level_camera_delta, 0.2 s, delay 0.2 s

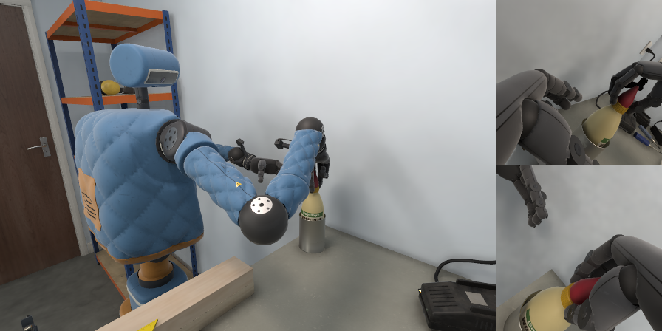R 189 307 818, 0 100 3, 48 -3 88, 24, tips 15 28 123, 25 69 125, 6 68 124, -14 43 56. L 83 317 943, 20 34 -92, -98 1 -21, 96, tips 17 9 123, 29 -102 125, 6 -103 124, -18 -103 121. Camera 522, -1 27 96, 100 5 0

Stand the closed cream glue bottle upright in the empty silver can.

R500545500500500500485t507539482i498475491m500481492r500500500 L500500500500500500499t500500500i500499500m500500500r500500500
